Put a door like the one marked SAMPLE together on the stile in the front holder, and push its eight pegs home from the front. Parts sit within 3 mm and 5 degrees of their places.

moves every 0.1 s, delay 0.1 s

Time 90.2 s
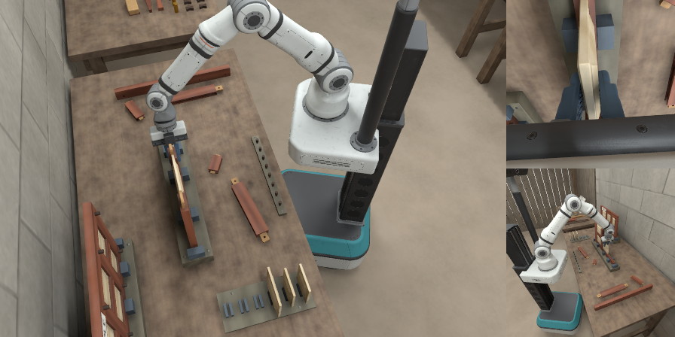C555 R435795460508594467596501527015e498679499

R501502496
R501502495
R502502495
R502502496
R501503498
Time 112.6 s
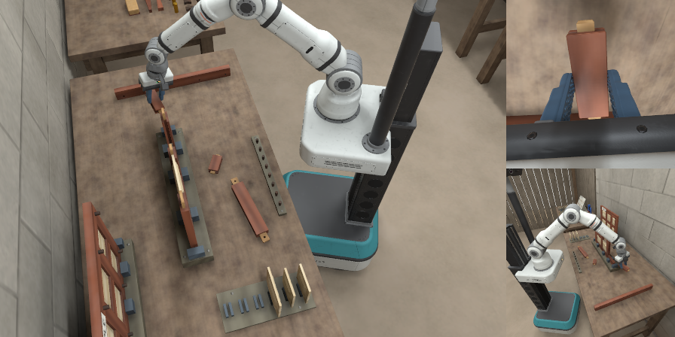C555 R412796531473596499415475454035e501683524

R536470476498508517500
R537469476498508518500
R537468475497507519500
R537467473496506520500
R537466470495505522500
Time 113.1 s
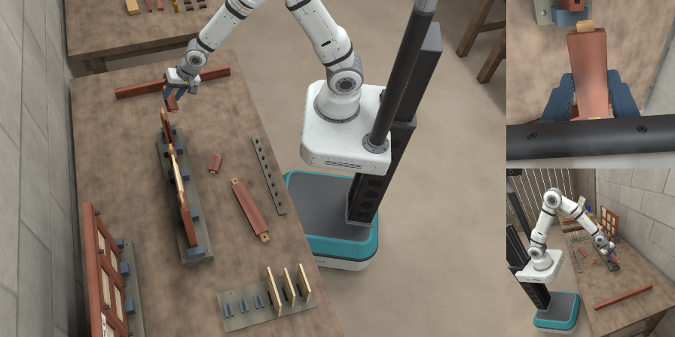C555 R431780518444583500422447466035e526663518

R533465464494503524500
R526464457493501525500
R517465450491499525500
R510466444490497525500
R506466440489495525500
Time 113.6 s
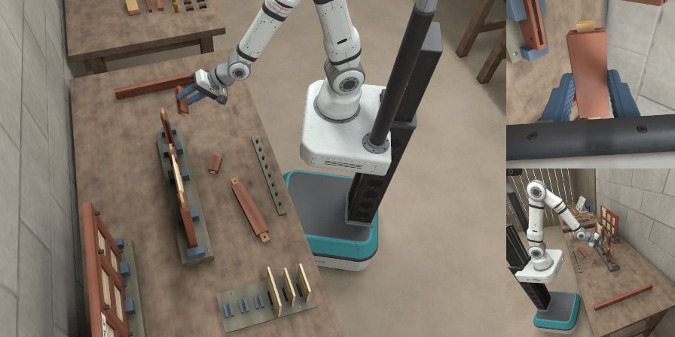C555 R443763496414551492451416477035e544656511

R505465439488494526500
R506465440487493525500
R506467442486493524500
R505474450488494520500
R504482462490495516500
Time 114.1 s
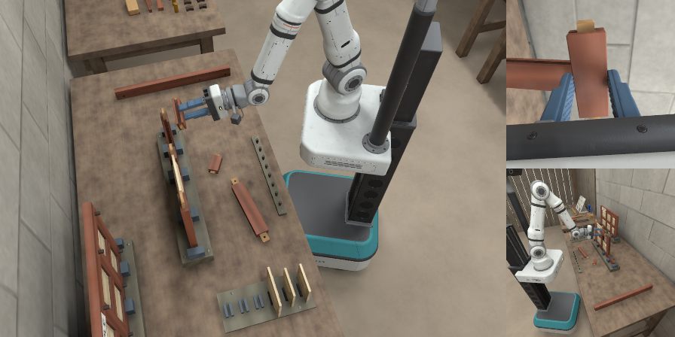C555 R446746468403510477491401494035e541658500

R501491477494497510500
R500497489497498505500
hold
hold
R499500500
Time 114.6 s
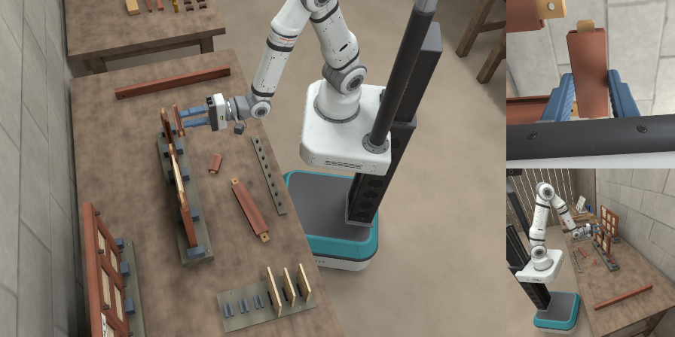C555 R447744461404500474500400500035e537660496

hold
hold
R497501499
R493502498
R487505497
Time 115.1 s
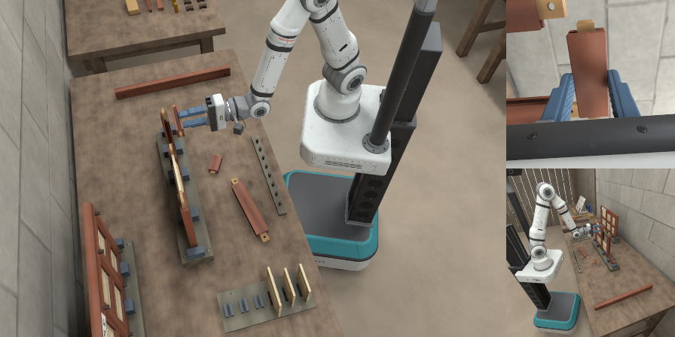C555 R445745461404500474500400500035e536661496

R483507496
R482508495
R484510496
R491510498
R496509499
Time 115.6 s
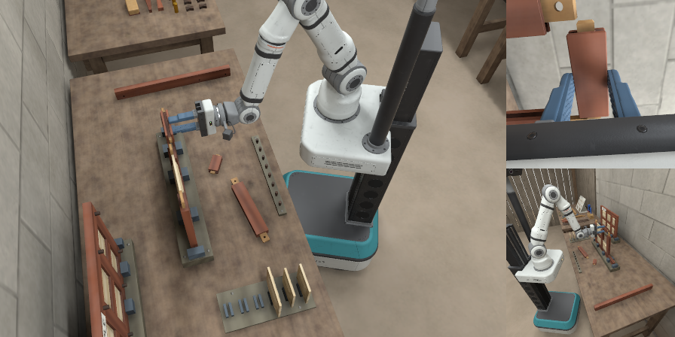C555 R438749459404500474500400500035e529665493

R499506499
R500505499
hold
hold
hold
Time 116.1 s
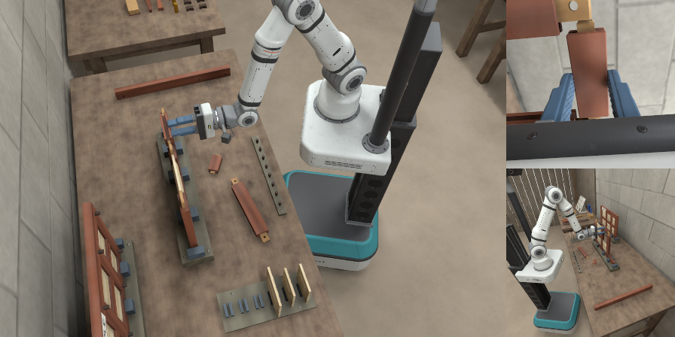C555 R437751459404500474500400500035e527666492

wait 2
R500501501
R500503501499501500500
R500505500
R500506499
R500506500
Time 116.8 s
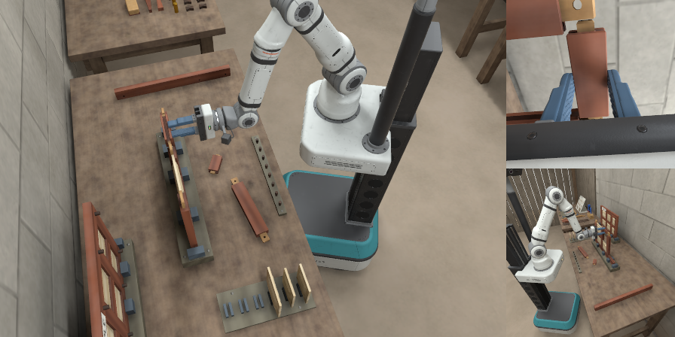C555 R437753459403500474500400501035e526668491

R500506501
R500506501
R500505500
R500505500
R500504500
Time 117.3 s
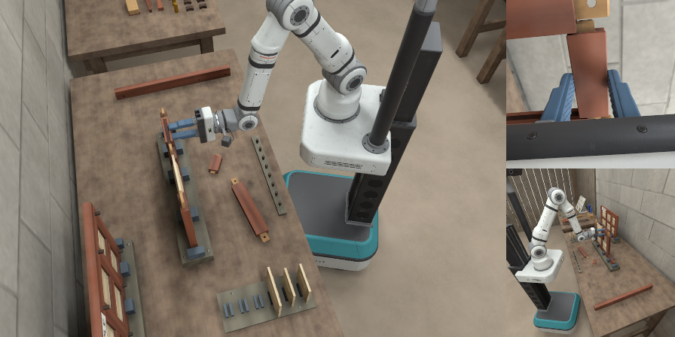C555 R437756459403500475500400501035e523669490

R501503500
hold
hold
hold
R500506500
R500514500
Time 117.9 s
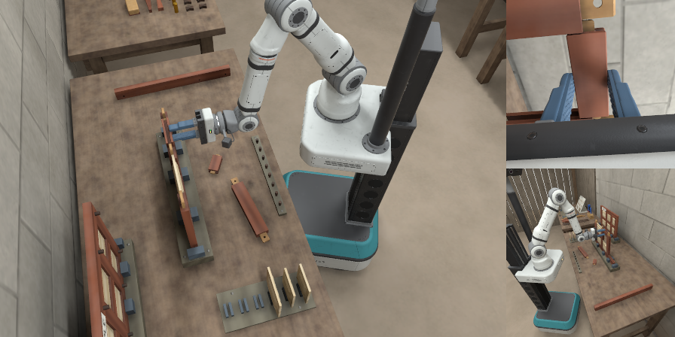C555 R437757459403500474500400501035e522670489

R499527500
R499536500
R500541500
R500539500
R500532500
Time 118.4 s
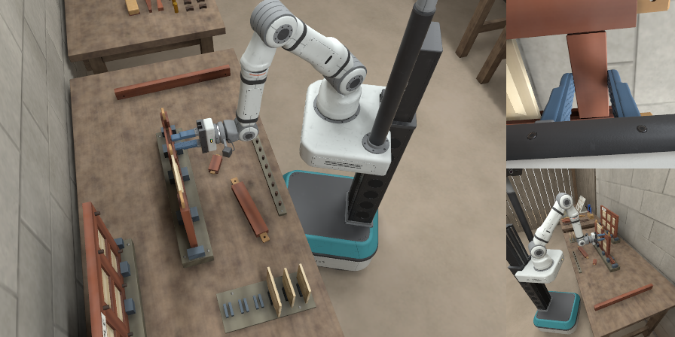C555 R437772459403500475500400501035e509683482

R500522500
R501510500
R501503500
hold
hold
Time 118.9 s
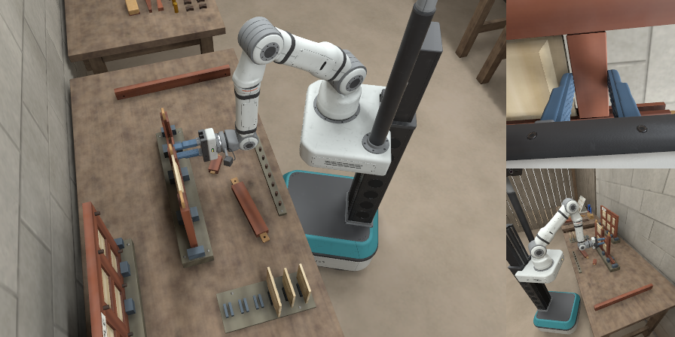C555 R437780459403500475500400501035e505689480

hold
R500499500
R500500500
R500502500
R500504500
R500505500
R500505500
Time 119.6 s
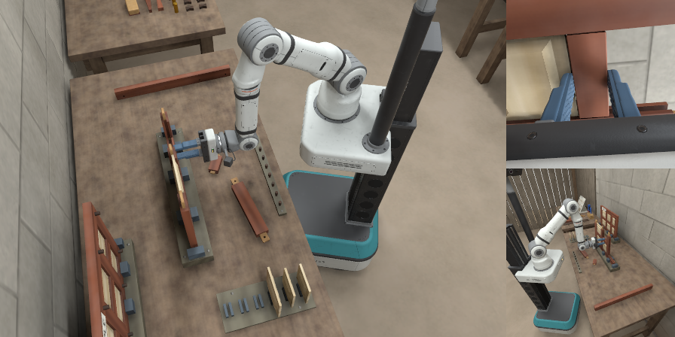C555 R437781459403500475500400501035e504690479

R500505500
R500505500
R500505500
R500504500
hold
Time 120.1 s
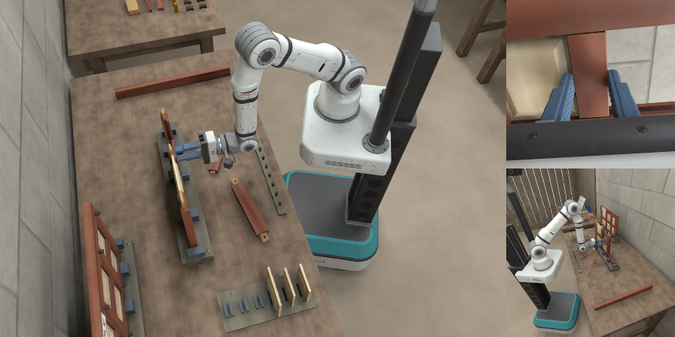C555 R437784459403499474501400501035e503692479

R500500500
hold
hold
hold
hold
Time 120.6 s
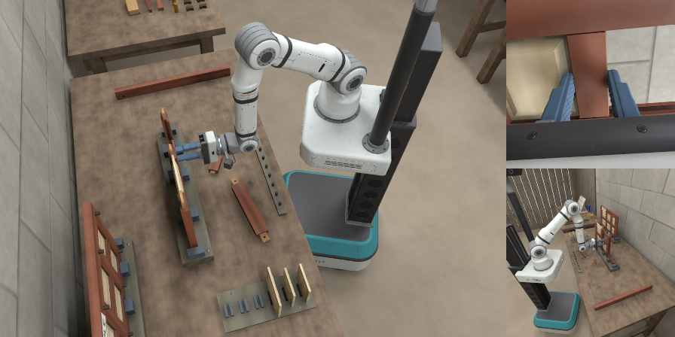C555 R437784459403499474501400500035e503692479

hold
R500500500500500500510
R500500500500500500506
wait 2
R501499500
R503499501
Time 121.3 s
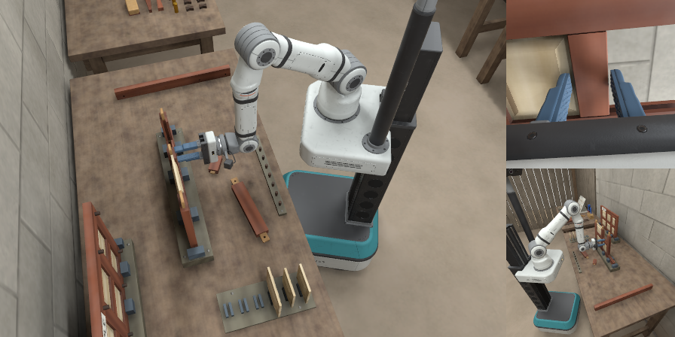C555 R437784459403500474500400500041e503692479

R509500501500499499500
R516501499500499497500
R523502492499497493489
R528504481497495488500
R529505470496492483500
